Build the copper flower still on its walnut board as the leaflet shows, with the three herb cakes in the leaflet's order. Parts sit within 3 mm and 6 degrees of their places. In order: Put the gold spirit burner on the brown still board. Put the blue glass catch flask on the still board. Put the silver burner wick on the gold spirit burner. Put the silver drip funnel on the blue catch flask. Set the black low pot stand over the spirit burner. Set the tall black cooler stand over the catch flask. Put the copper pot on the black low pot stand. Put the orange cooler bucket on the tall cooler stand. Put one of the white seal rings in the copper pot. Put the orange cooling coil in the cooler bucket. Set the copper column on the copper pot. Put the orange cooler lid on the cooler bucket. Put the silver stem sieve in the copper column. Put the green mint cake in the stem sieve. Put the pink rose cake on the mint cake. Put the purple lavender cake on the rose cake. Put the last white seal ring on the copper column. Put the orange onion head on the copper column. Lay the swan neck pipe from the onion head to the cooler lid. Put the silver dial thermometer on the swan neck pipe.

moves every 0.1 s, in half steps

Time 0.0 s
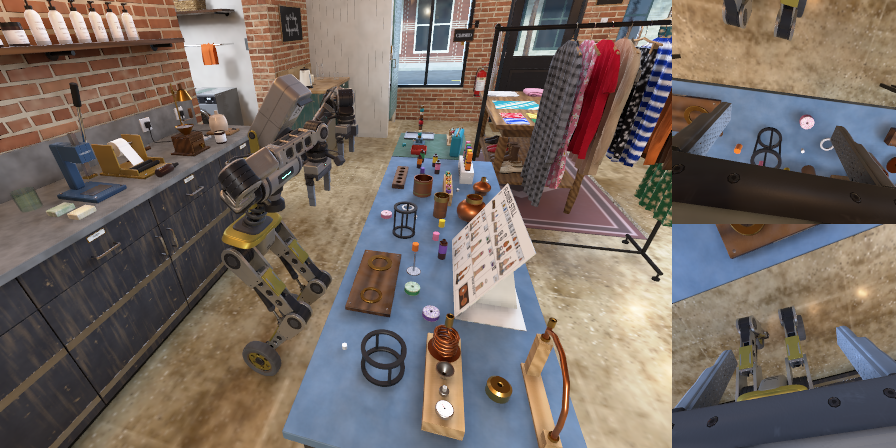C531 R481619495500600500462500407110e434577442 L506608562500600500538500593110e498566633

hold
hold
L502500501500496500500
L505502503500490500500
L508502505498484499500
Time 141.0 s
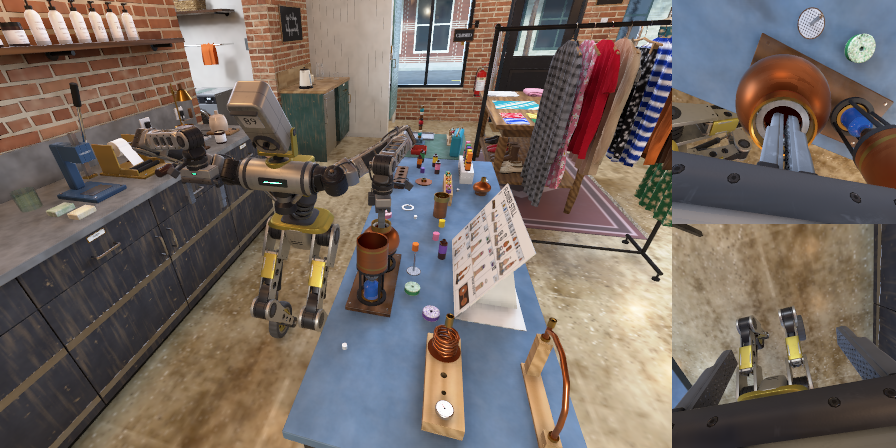C531 R388619492500600500405500531110e331577535 L531643484500600500492500400004e558590551

hold
hold
L499486502
L501470498
L509462479499506497500
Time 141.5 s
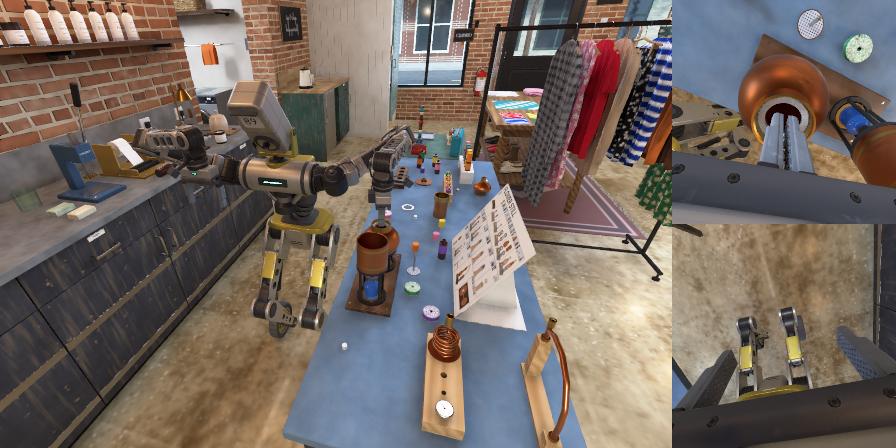C531 R388619492500600500405500531110e331577535 L531640484500600500492500400004e558589551

L517460456499514494500
L525462433499522494500e520502429
L531466415500528493538
L535472406498530492500e509492413
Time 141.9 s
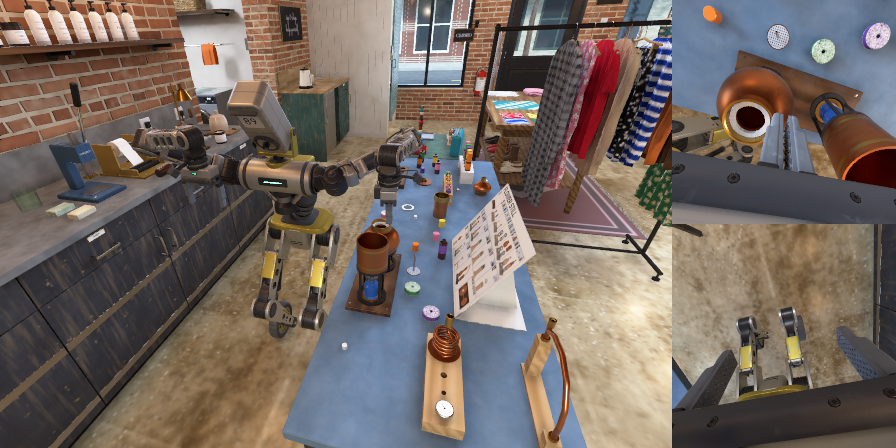C531 R388619492500600500405500531110e331577535 L536631470504600499476500403004e561589536

L532476402497530491500e497484420
L532480402495532490500e496494419
L532484399494534491500e490492424
L533490397494534491500e482482429
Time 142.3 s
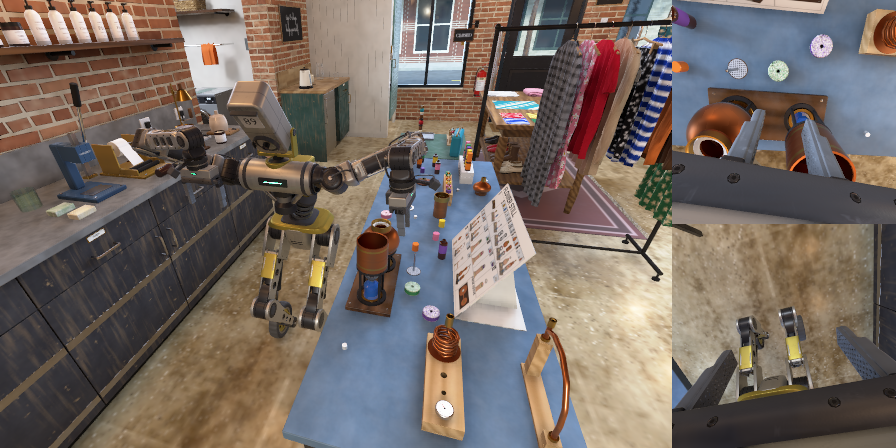C531 R388619492500600500405500531110e331577535 L543627448510599495454500411042e560586518

L531494396494534491500e479484429
L530498395491534492500
L528504394491534492500
L526508393491536492500
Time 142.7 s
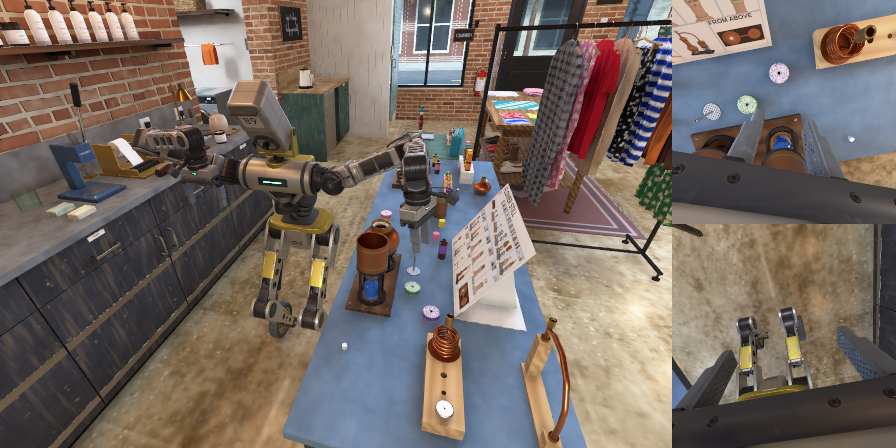C531 R388619492500600500405500531110e331577535 L550626426513598488433500426042e555583503

L525512395491536492500
L523518398490534493500
L519524400488534492500
L515524414490530493500
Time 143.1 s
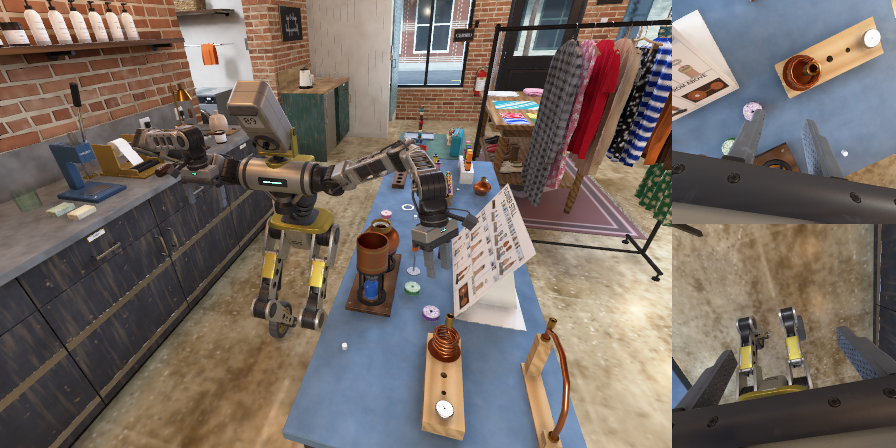C531 R388619492500600500405500531110e331577535 L556631404514597479416500446042e546584487

L511522431491524496500
L505518451492518497500
L502512468495512497500
L499504483
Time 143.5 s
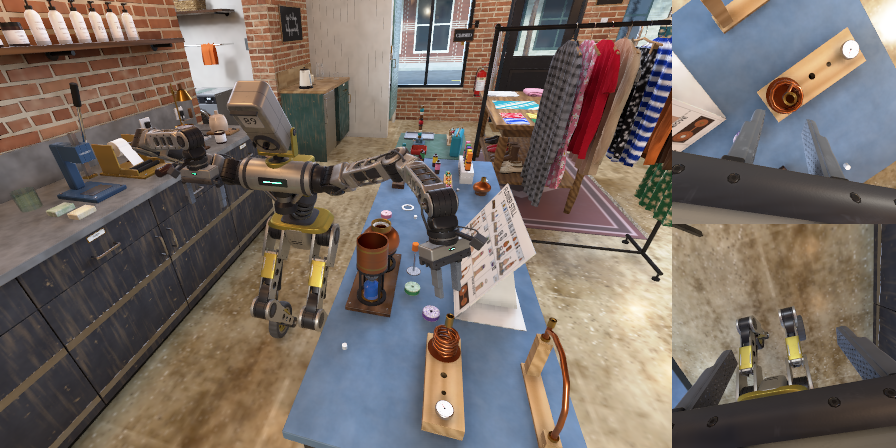C531 R388619492500600500405500531110e331577535 L558635393512596473409500458042e541587479

hold
hold
hold
L500510496499500502500
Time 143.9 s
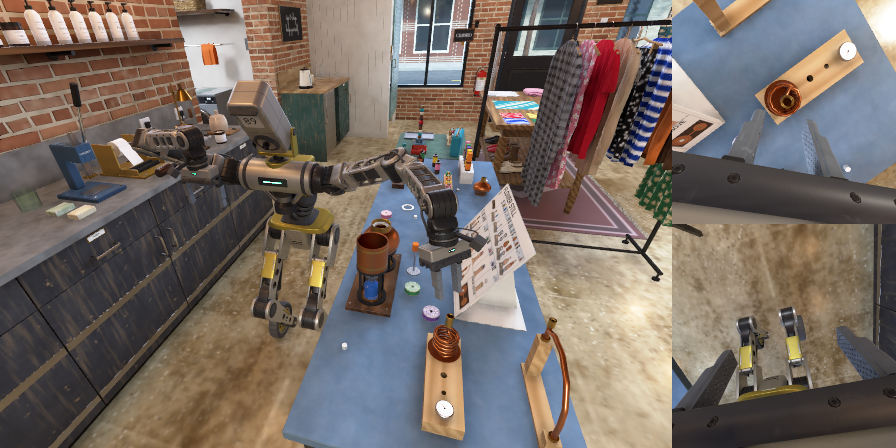C531 R388619492500600500405500531110e331577535 L557635392513595472409500459042e541587478

L501522491
L501534487
L503542485
L503544485
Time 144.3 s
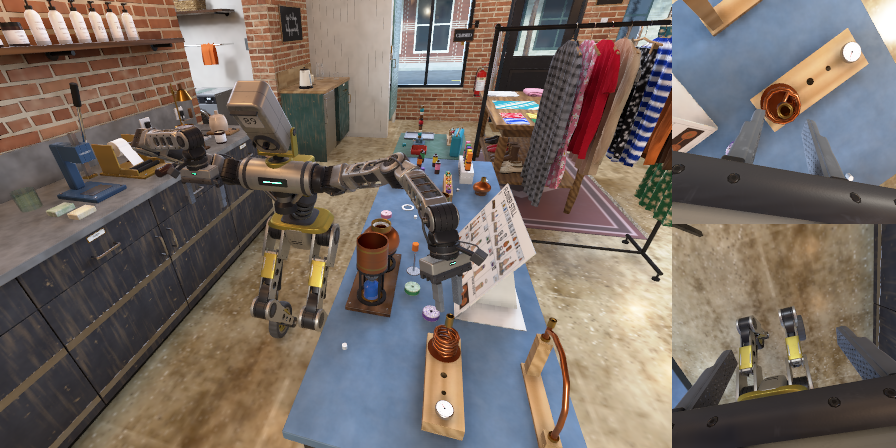C531 R388619492500600500405500531110e331577535 L558643389512595472409499459042e540590476

L503542488
L505538489
L505534489
L503526492
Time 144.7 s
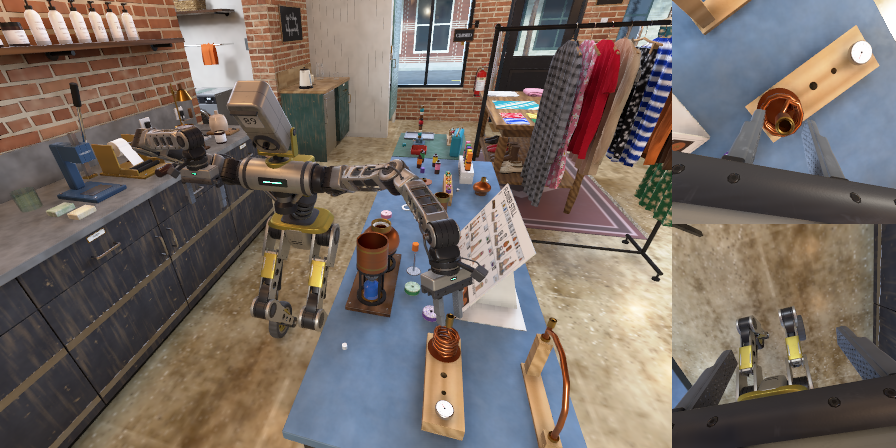C531 R388619492500600500405500531110e331577535 L559651387512595472409499458042e539594473

L503516495
L501508498
hold
hold
hold
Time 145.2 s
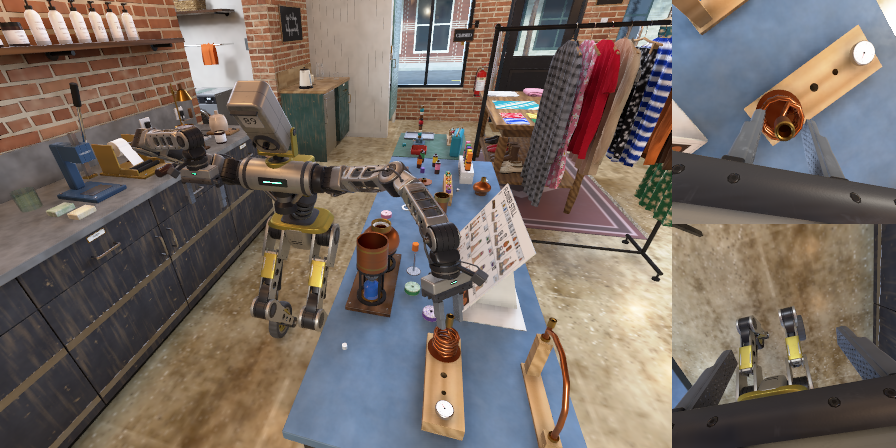C531 R388619492500600500405500531110e331577535 L559653386512595472409499459042e539595472

L500500500500500500460
L500500500500500500460
L500500500500500500469
hold
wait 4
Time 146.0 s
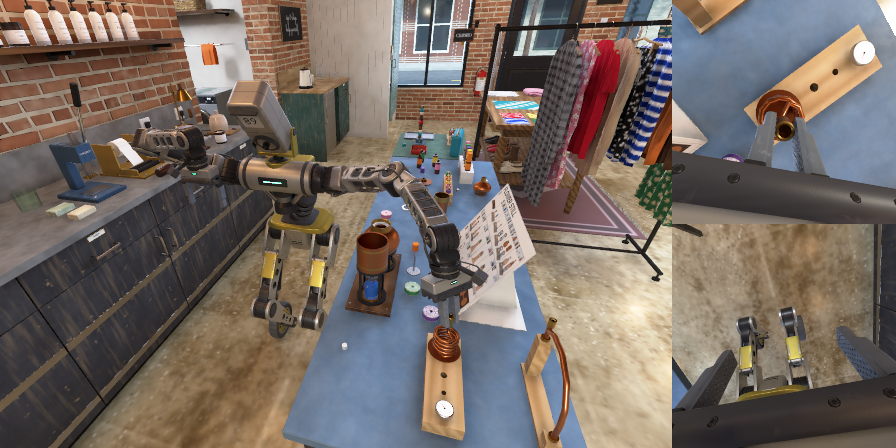C531 R388619492500600500405500531110e331577535 L559653386512595472409499459019e539595472

L500486500
L500470500
L500454500
L497444501500500500500
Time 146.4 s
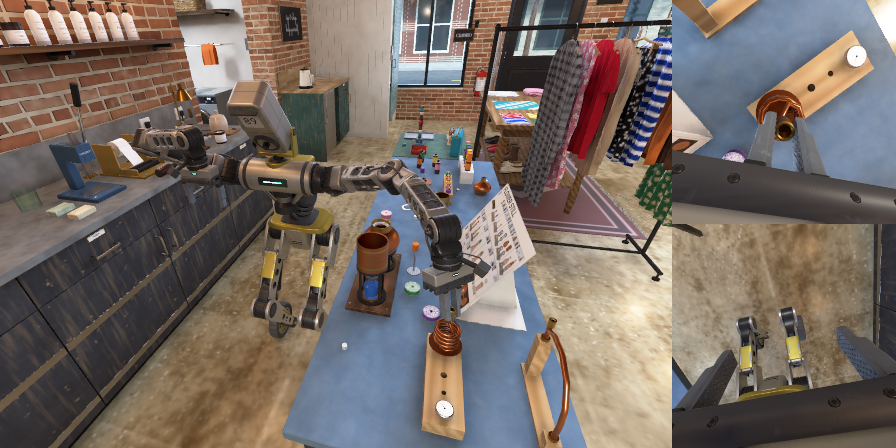C531 R388619492500600500405500531110e331577535 L559646386512595472409499458019e538593472

L487442508
L476440518
L466434530e517464537
L455428540
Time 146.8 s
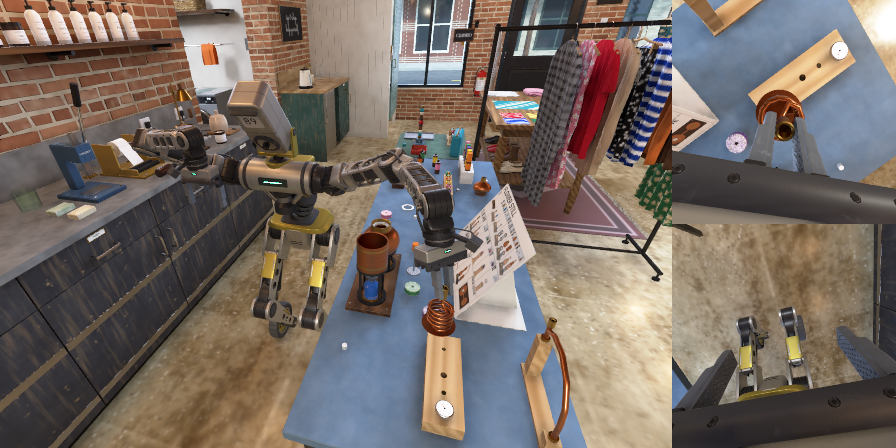C531 R388619492500600500405500531110e331577535 L553632391512595472409499459019e539586477

L449424546
L447424549500498500500
L447426549
L446428551
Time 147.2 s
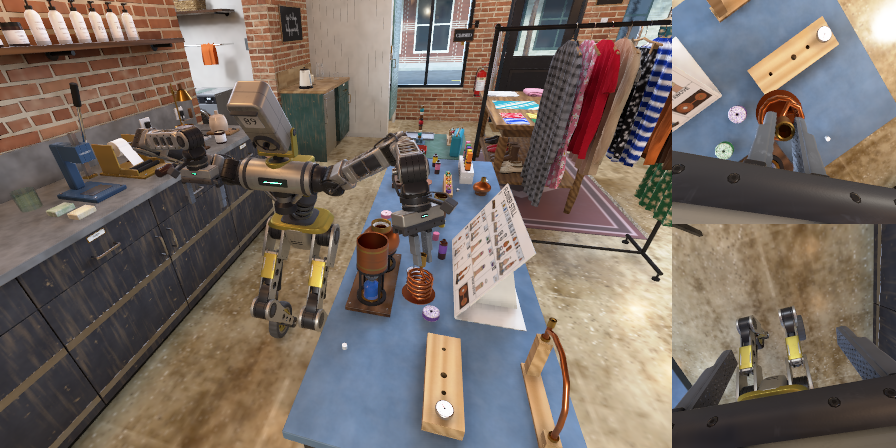C531 R388619492500600500405500531110e331577535 L541615402513595472409500458019e541577487

L444430554
L444432557
L442434560
L441438562502498501500
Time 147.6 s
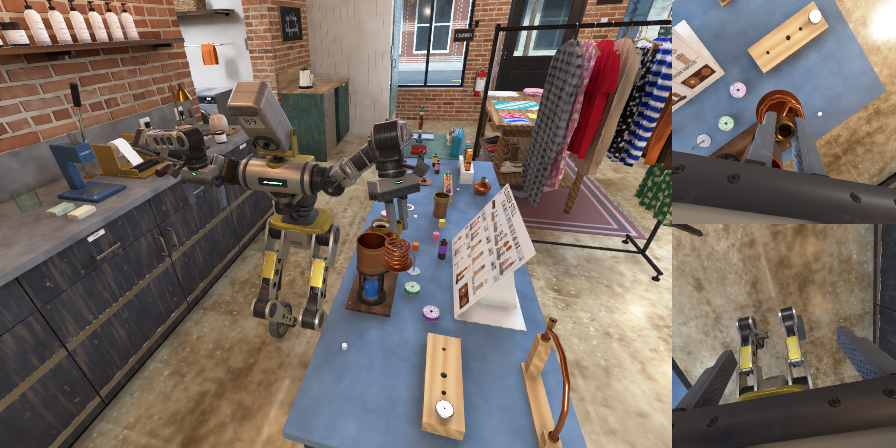C531 R388619492500600500405500531110e331577534 L529601415513595472409500457019e541570496

L440444566e497476534
L441450569
L442460572
L442470575
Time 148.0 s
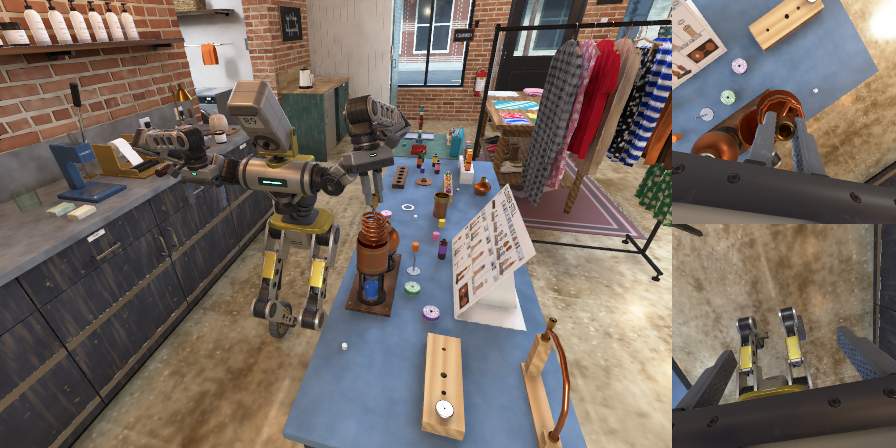C531 R388619492500600500405500531110e331577535 L516591430513595472410500457019e540565504

L451486568
L463500557
L475510539
L486512522
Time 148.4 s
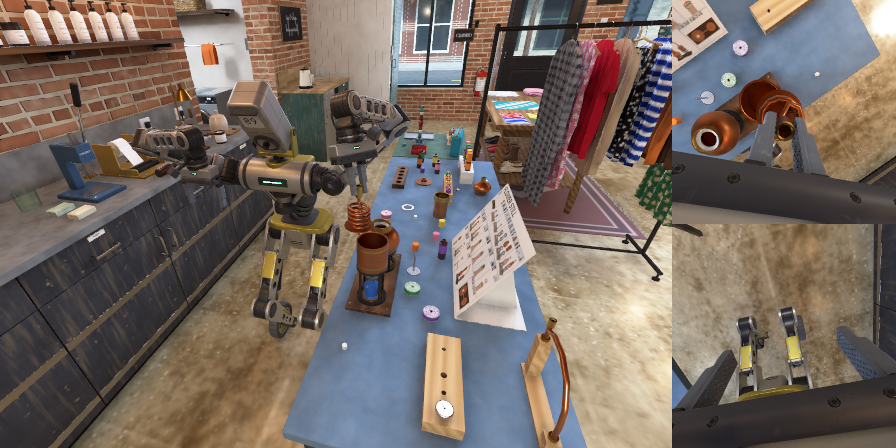C531 R388619492500600500405500531110e331577535 L509591441513595472410500457019e542563511

L493510510
hold
hold
L500498500500498500500
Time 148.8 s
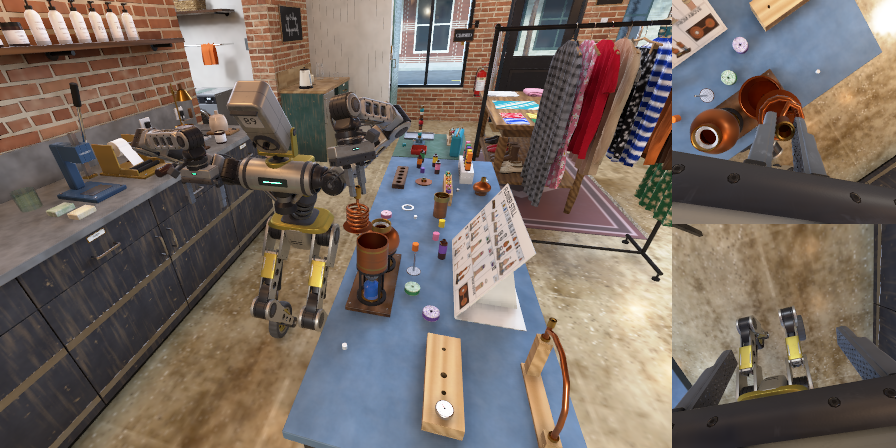C531 R388619492500600500405500531110e331577535 L508592442513595473410500457019e542564511

hold
L500498500500500500500
L502500501
L511500502
L525500502
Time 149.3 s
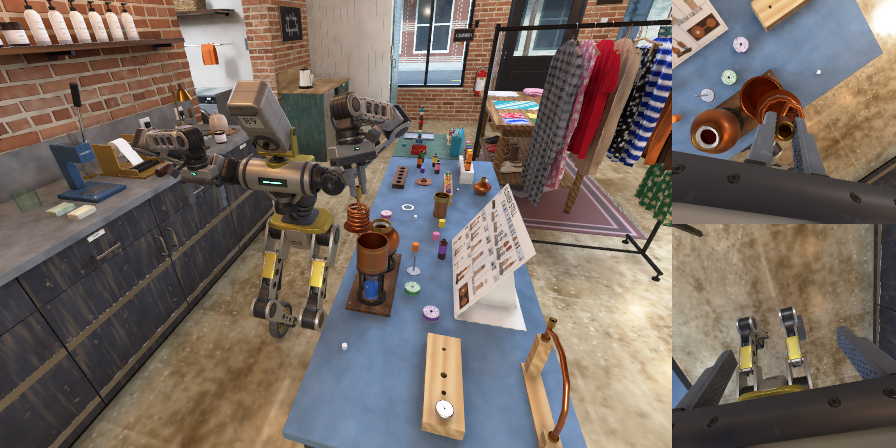C531 R388619492500600500405500531110e331577535 L509592442513595473410500456019e543564512

L538500503
L547504504498500499500
L536524504
L519542503
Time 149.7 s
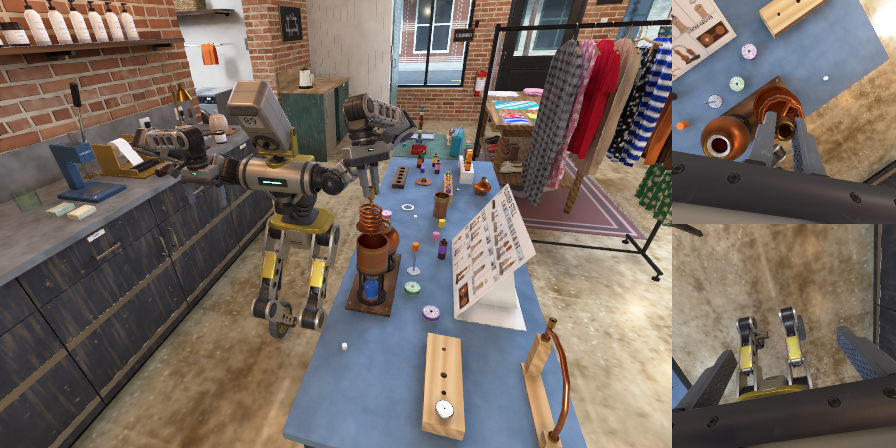C531 R388619492500600500405500531110e331577535 L518595443513595472410499456019e548569514

L507544500
L500538500e518524495
L499528502
L500520500
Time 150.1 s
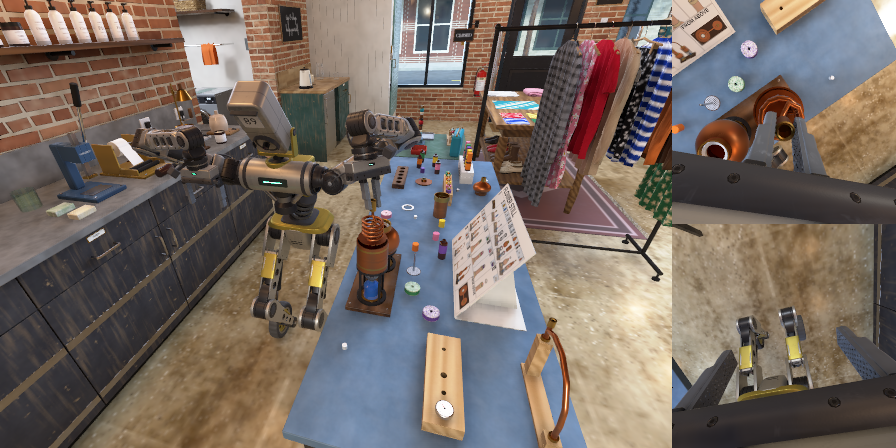C531 R388619492500600500405500531110e331577535 L519603443513595472410500456019e552574513

L500514500
L499514502
L500518500
L500522500
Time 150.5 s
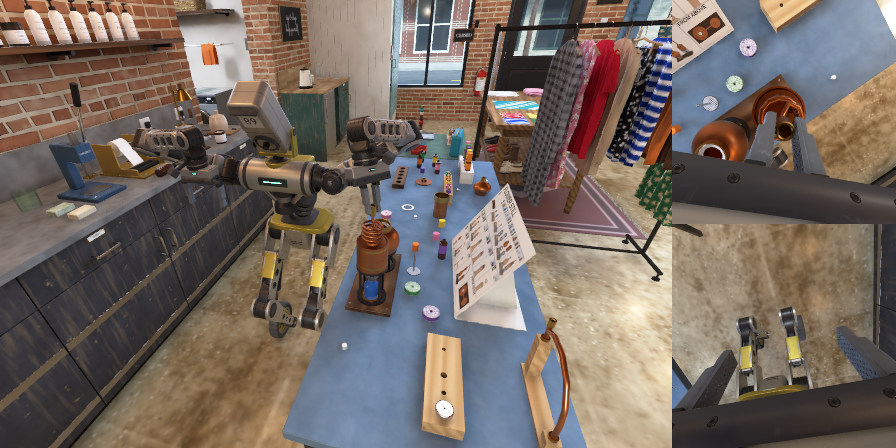C531 R388619492500600500405500531110e331577535 L519607443513595472410500456019e554576513

L500530500
L500538500
L500544500
L499544502
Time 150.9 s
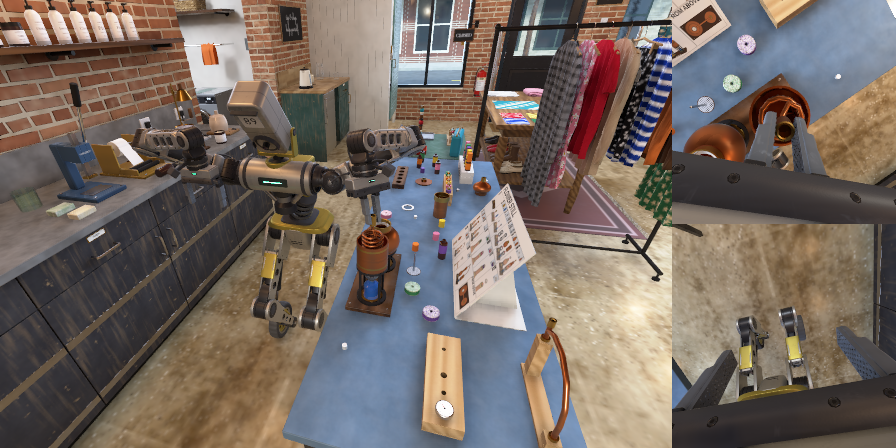C531 R388619492500600500405500531110e331577535 L519615443513595472410500456019e556580512

L499538502
L500532500
L500524500
L499518502
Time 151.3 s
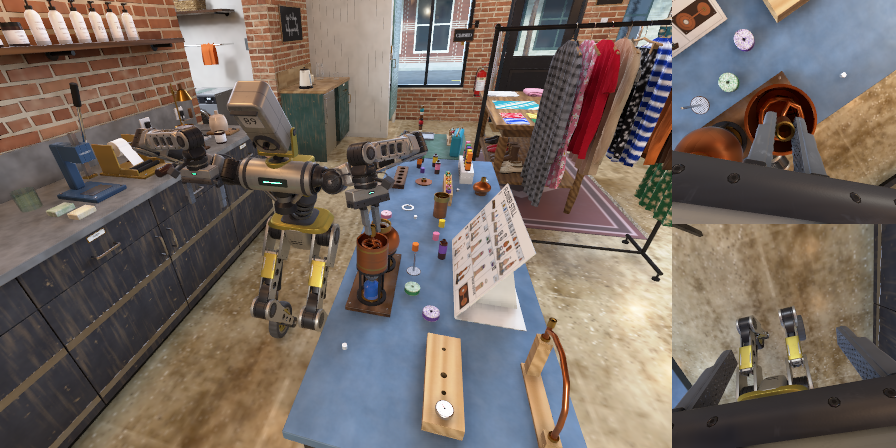C531 R388619492500600500405500531110e331577535 L519623443513595472410500456019e558584511

L500514500
L500512500
L500508500
hold
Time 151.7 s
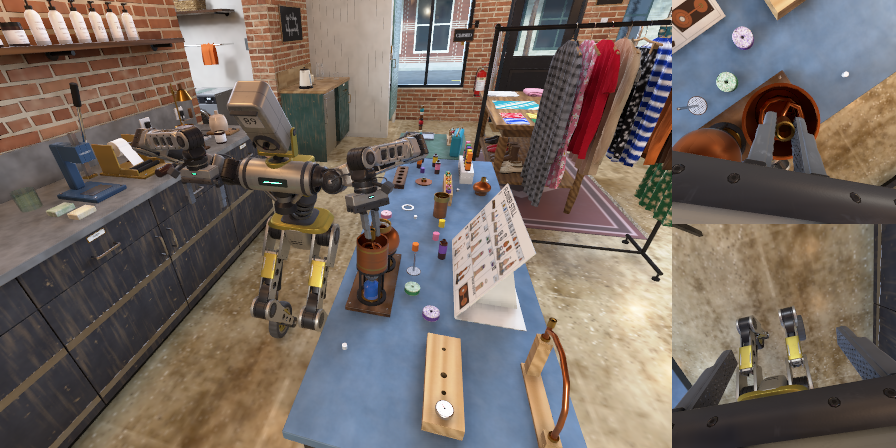C531 R388619492500600500405500531110e331577535 L519626443513595472410500456019e559586511

hold
L500500500500500500516
L500498500
hold
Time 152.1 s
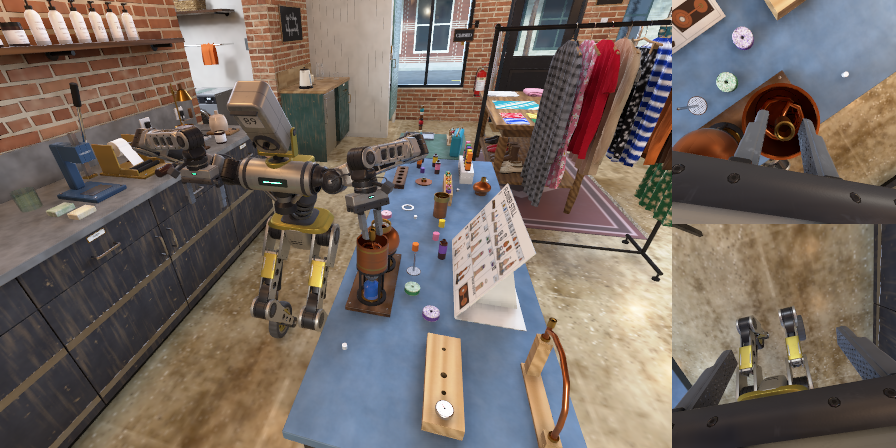C531 R388619492500600500405500531110e331577535 L519625443513595472410500456035e559586511

hold
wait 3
L500488500
L500474500
L501462506
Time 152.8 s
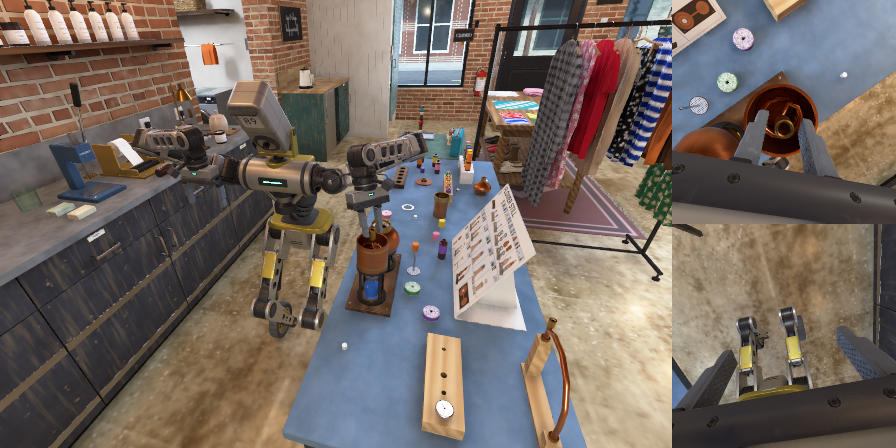C531 R388619492500600500405500531110e331577535 L519623443513595472410500456035e558584512

L504456512498496499500
L509466527498488499500
L514480538498484499540
L512490534498486499540
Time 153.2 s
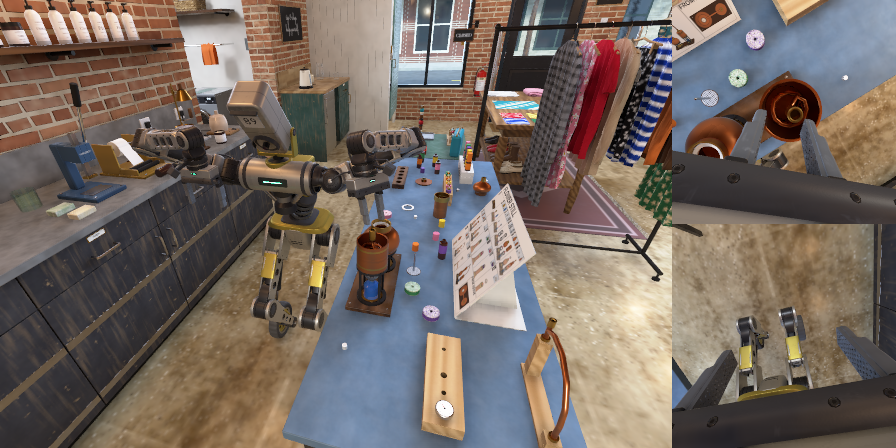C531 R388619492500600500405500531110e331577535 L521615448516595472413500450055e558582516

L506496523500490500536e507510512
L502498511
hold
hold
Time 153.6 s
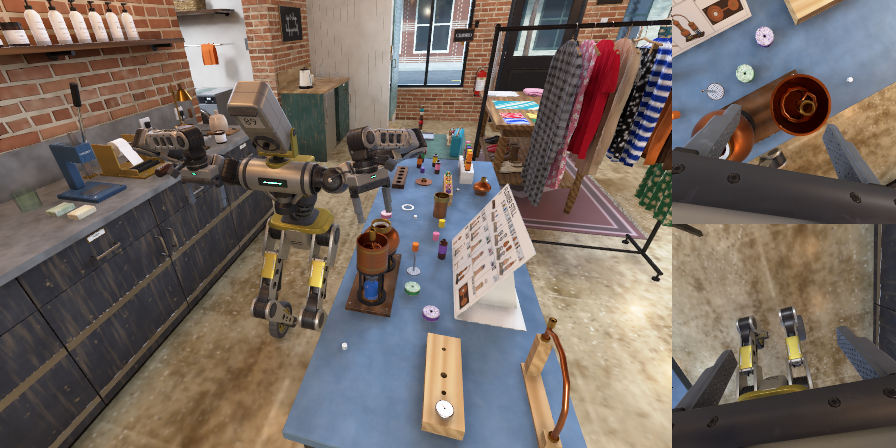C531 R388619492500600500405500531110e331577535 L521615451517595473416500446091e559583518

hold
B497500501
B489500504
B479500507
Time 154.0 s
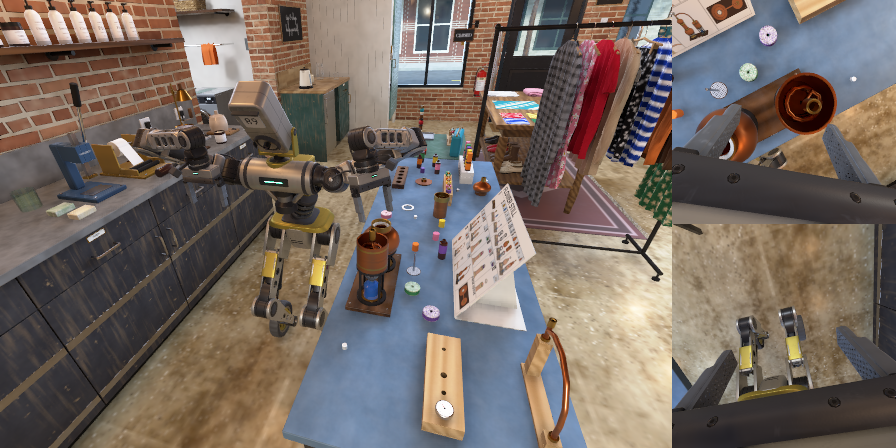C531 R389619494500600500405500530110e332577536 L523615455517595473416500446091e559583520

B468500511
B459499514
B450499517
B444499520
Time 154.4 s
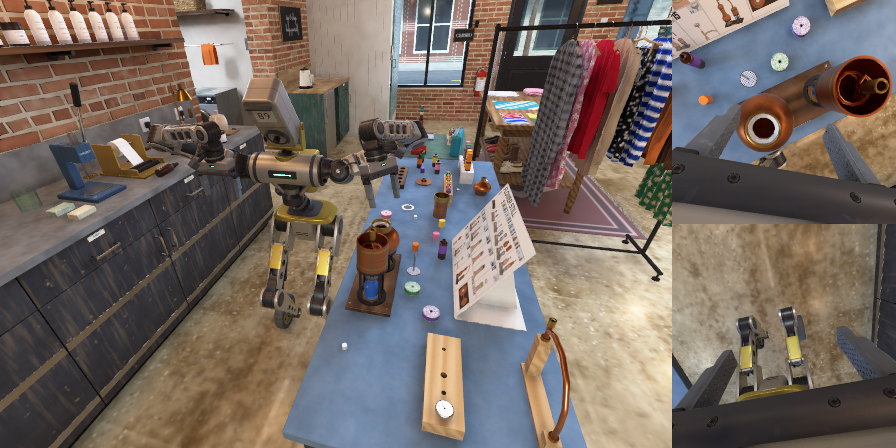C531 R398619510500600500403500526110e338577548 L533615477518595474419500442091e566583541

B439499522
L502500501 B436499522
R500500500 B435499522
B435498523
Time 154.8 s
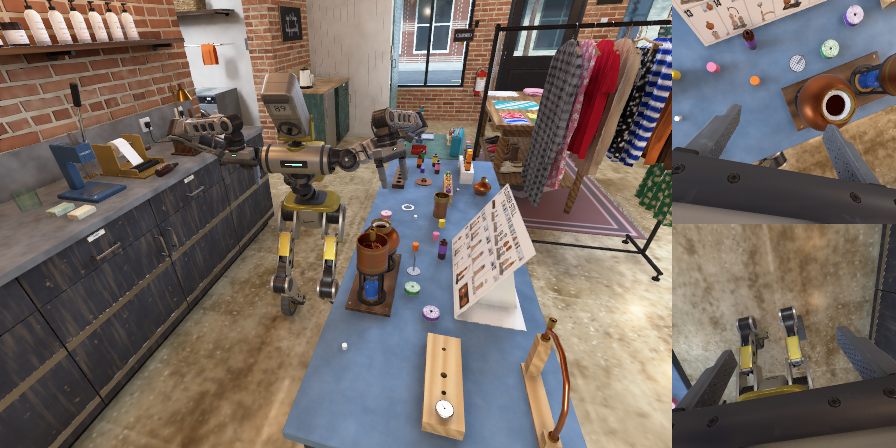C531 R409619535500600500402500519110e347577567 L547615511520595475423500436091e575583577

L500500500 B438498522
B443499520
B449499518
B456499516
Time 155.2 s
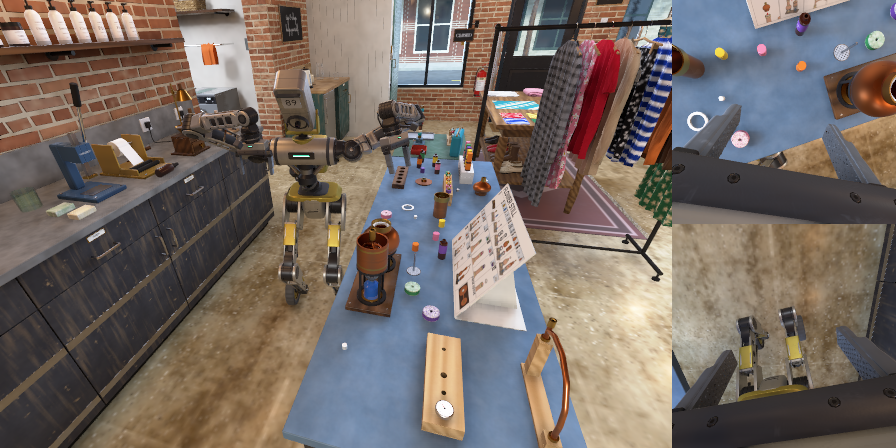C531 R418619557500600500401500513110e354577586 L557615541521595476427499432091e580583610

B465500512
B476500508
B487500505
hold
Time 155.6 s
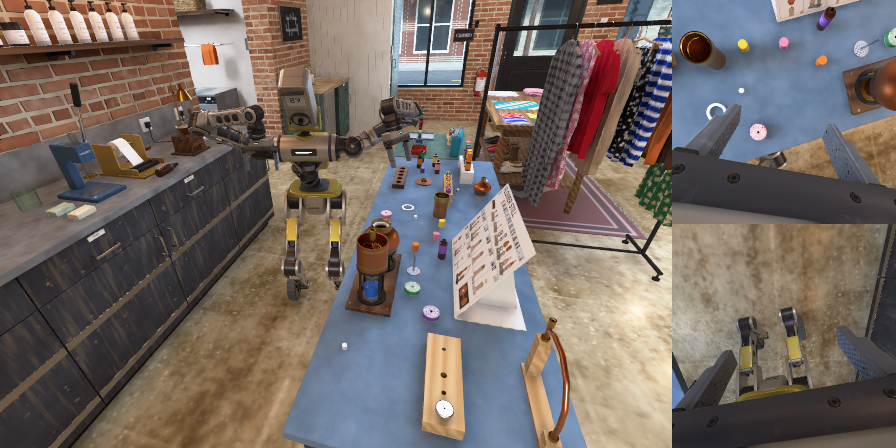C531 R421619565500600500401500511110e356577595 L560615553522595477429499430091e582584625

hold
L511508505e499500513 B500500500
L527516513501498498500e499504531
L546526525501494498500e508524539
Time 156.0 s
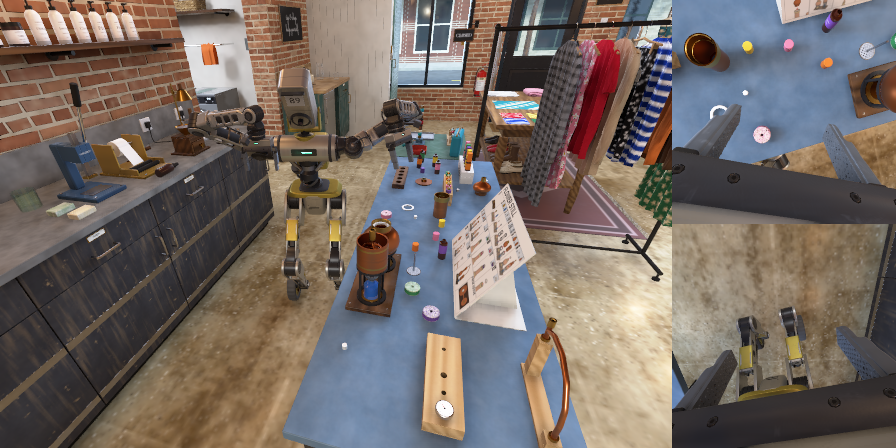C531 R420619565500600500401500511110e356578594 L564617555523595477429500429091e582584628

L560538529500494500500e512540551
L573548535498494499500e504538564
L581552540499492497500e493526574
L583554544501492498500
